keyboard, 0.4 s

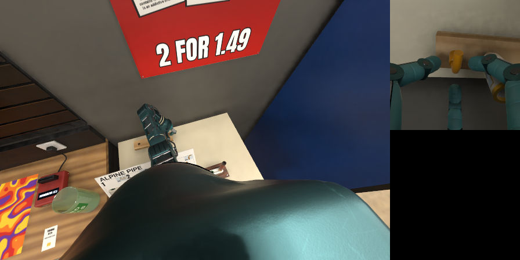R -183 783 427, -6 99 9, -99 -8 14, 41, tips 0 -29 152, 25 14 152, -25 14 152. Base. Camera 856, 0 87 50, 100 0 0

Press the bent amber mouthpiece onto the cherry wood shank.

> f27 k1
